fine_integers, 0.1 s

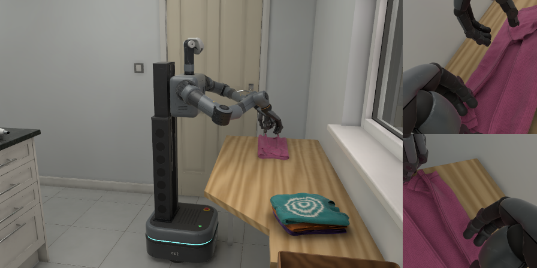R 562 -38 98, -13 -6 -99, 91 40 -14, 45, tips 17 16 124, 26 77 125, 6 78 125, -15 78 121. L 529 131 80, 9 -8 -99, -81 58 -12, 34, tips 17 -21 124, 26 -72 125, 6 -72 125, -15 -72 121. Base. Camera 552 -2085 614, -19 95 -26, 98 20 0
56231,-3800,9784,-16766,-25652,1864,4520,1685,1627,12366,2633,7748,12464,560,7847,12470,-1542,7848,12071,52935,13127,7966,-14083,27521,-1820,3420,1657,-2149,12382,2582,-7222,12493,560,-7215,12495,-1485,-7236,12135,0,0,0

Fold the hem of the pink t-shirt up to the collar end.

57661,-1678,9922,-14819,-27099,1552,3984,1687,1791,12360,2634,7565,12464,560,7729,12467,-1542,7755,12070,52628,13185,7968,-12394,28412,-1780,3537,1664,-2119,12384,2575,-7244,12491,560,-7289,12494,-1482,-7311,12134,-1,0,-1
